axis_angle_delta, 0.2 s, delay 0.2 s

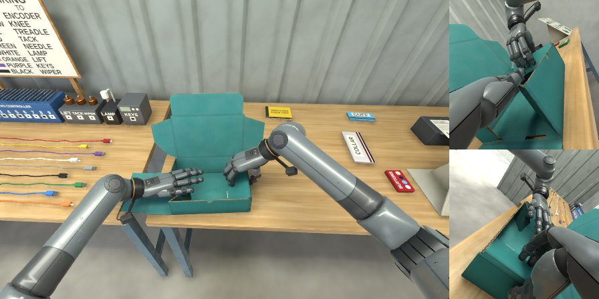R 525 -55 70, 2 9 -100, -3 100 9, 45, tips 17 15 124, 26 76 125, 6 77 124, -15 72 121. L 503 147 13, 13 -42 -90, -47 77 -43, 28, tips 60 -102 74, 33 -140 100, 6 -152 102, -21 -137 104. Base. Head 0 46. Camera 124 0 628, 70 0 -72, 0 -100 0

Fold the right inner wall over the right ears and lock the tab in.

right position: 0.5 0.2 -0.4; rotation: -1.00 0.03 0.04 2.7; gripper: 3.0; thumb: 0.1 1.3 -0.1; index: -0.1 -0.7 0.0; middle: 0.0 -0.4 0.1; ring: 0.0 -0.4 0.0
left position: 0.3 0.0 -0.3; rotation: 0.12 0.98 0.15 0.4; gripper: 2.8; thumb: 0.1 0.0 0.0; index: 0.0 0.0 0.0; middle: 0.0 0.0 0.0; ring: 0.0 0.0 0.0
base: 0.0 0.0 0.0
